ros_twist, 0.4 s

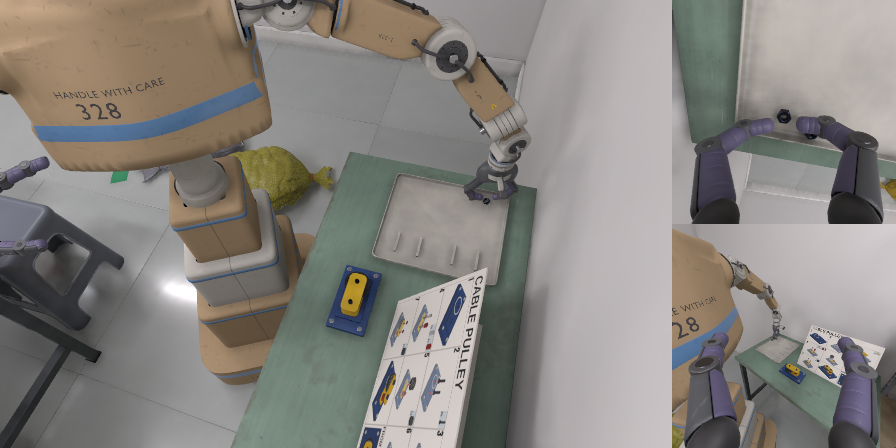R 301 -115 522, -13 99 -7, 99 13 0, 126, tips 0 -74 146, 0 74 147. L 138 697 17, 0 0 -100, -23 -97 0, 22, tips 0 21 129, 0 -18 130. Base. Camera 735 254 993, -54 4 -84, 20 98 -8

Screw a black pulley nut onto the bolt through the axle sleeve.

right_twist: {linear: {x: 0.000, y: 0.000, z: 0.000}, angular: {x: 0.00, y: 0.00, z: 0.00}}
right_gripper: {position: 0.126}
right_thumb: {thumb_x: 0.000, thumb_y: 0.000, thumb_z: 0.000}
right_index: {index_x: 0.000, index_y: 0.000, index_z: 0.000}
left_twist: {linear: {x: 0.002, y: -0.001, z: -0.019}, angular: {x: 0.00, y: 0.00, z: 0.00}}
left_gripper: {position: 0.021}
left_thumb: {thumb_x: 0.000, thumb_y: 0.000, thumb_z: 0.004}
left_index: {index_x: 0.000, index_y: -0.007, index_z: 0.005}
cmd_vel: {linear: {x: 0.000, y: 0.000}, angular: {z: 0.000}}
